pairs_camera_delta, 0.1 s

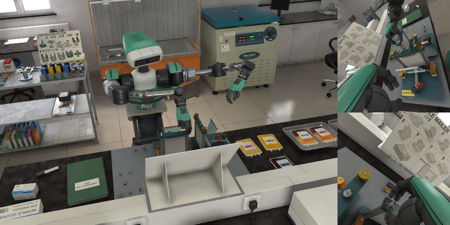R 103 98 1684, 5 86 51, 20 49 -85, 33, tips 15 24 124, 24 70 126, 6 72 125, -10 40 62, -22 39 57. L 382 -75 1756, 4 85 52, 74 -38 55, 24, tips 15 -27 124, 23 -66 126, 7 -67 125, -10 -40 66, -22 -39 59. Base. Camera 1187, -4 -85 -52

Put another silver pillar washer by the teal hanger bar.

R: position x=+0 y=+0 z=+0 grip=-1 thumb thumb_x=+0 thumb_y=+0 thumb_z=+0 index index_x=-1 index_y=+0 index_z=+0 middle middle_x=+1 middle_y=-1 middle_z=+0 ring ring_x=+0 ring_y=+0 ring_z=+3 little little_x=+0 little_y=+0 little_z=+2 | L: position x=+0 y=+0 z=+0 grip=+1 thumb thumb_x=+0 thumb_y=+0 thumb_z=+0 index index_x=+0 index_y=+0 index_z=+0 middle middle_x=+0 middle_y=+0 middle_z=+0 ring ring_x=+0 ring_y=+0 ring_z=+0 little little_x=+0 little_y=+0 little_z=-1 | base forward=+0 left=+0 turn_left=+0.0
